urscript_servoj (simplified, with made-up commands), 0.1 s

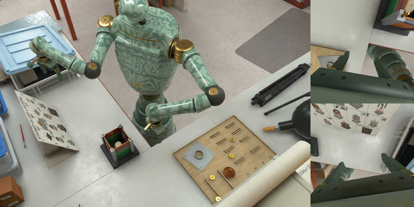R joints 80 -23 63 109 33 152 35, 408 -398 1122, 0 0 -100, 0 -100 0, 110. L joints 91 58 -108 119 -127 86 11, 387 261 954, 0 -1 -100, -45 -89 0, 74. Torso joints 396. Base. Camera 1028 661 2142, -54 -33 -77, -50 87 -2
right: servoj([1.3990, -0.4074, 1.0982, 1.9048, 0.5762, 2.6468, 0.6193])
right: rq_move(0)
left: servoj([1.5849, 1.0114, -1.8840, 2.0693, -2.2180, 1.4980, 0.1944])
left: rq_move(83)
set_torso([0.396])
set_base([0.000, 0.000, 0.0000])

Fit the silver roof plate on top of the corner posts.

right: servoj([1.3981, -0.4076, 1.0970, 1.9055, 0.5768, 2.6466, 0.6195])
left: servoj([1.5577, 1.1934, -1.9227, 2.1001, -2.2443, 1.4409, 0.0804])
set_base([0.000, 0.000, -0.0003])
